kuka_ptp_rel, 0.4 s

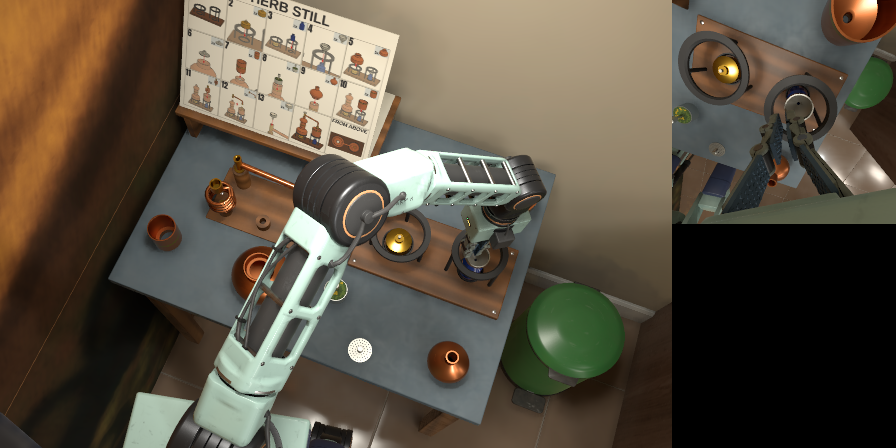R joints 17 58 -35 82 -142 -56 -86, 473 -348 166, -3 6 -100, 39 -92 -7, 8. Torso joints 416. Base. Camera -2 -159 1416, 36 6 -93, 16 -99 0

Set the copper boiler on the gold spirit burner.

PTP_REL {A1 -11.91, A2 -7.11, A3 -4.50, A4 9.14, A5 -0.98, A6 -0.38, A7 12.89}
GRIP(23.9)
